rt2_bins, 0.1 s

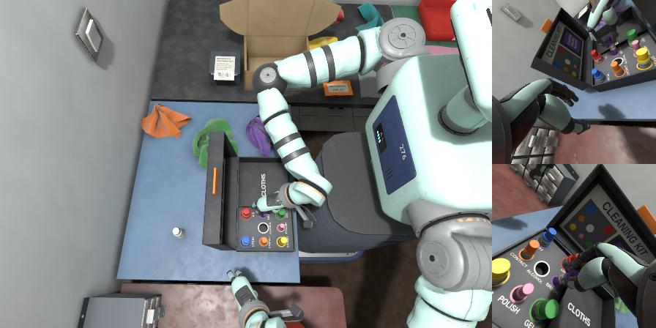R 357 88 88, 2 3 -100, 100 0 2, 9, tips 13 27 105, 18 47 105, 3 49 105. L 422 289 131, 1 0 -100, -57 82 -1, 40, tips 13 -13 105, 18 -66 106, 3 -66 105. Base. Camera 429 262 870, -2 -39 -92, -100 1 2

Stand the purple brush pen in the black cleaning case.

0 128 128 128 128 128 128 233 128 128 128 128 128 128 128 128 128 128 128 128 128 128 128 126 128 128 128 128 128 128 128 128 128 128 128 128
